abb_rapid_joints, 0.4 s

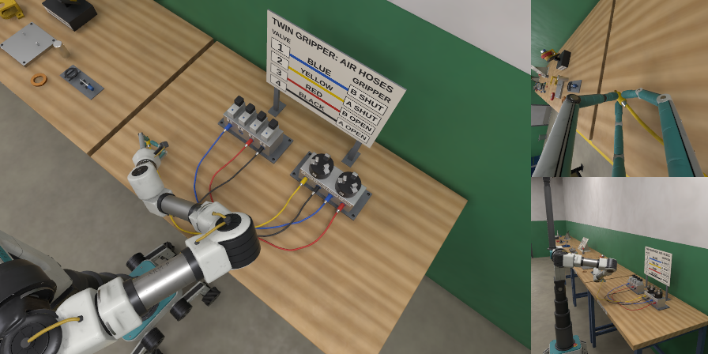R joints 85 20 -128 116 -4 -36 -86, 469 218 938, 38 70 -61, -29 -53 -79, 10, tips 0 -9 198, 11 4 198, -12 5 198. Torso joints 432. Camera 319 -464 1998, 29 25 -92, 67 -74 1
MoveAbsJ [84.7,20.3,-127.7,115.9,-4.3,-35.7,-85.6], vmax, fine, tool0;
g_MoveTo 9.7;
Set_thumb [0.0,-9.2,197.8];
Set_index [11.2,4.5,197.9];
Set_middle [-11.6,4.6,198.3];
Set_torso [432.1];

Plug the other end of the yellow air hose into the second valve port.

MoveAbsJ [83.6,26.3,-126.2,119.5,-2.7,-52.2,-79.0], vmax, fine, tool0;
g_MoveTo 0.0;
Set_thumb [0.0,-6.1,196.5];
Set_index [0.3,2.2,193.9];
Set_middle [0.3,0.7,194.3];
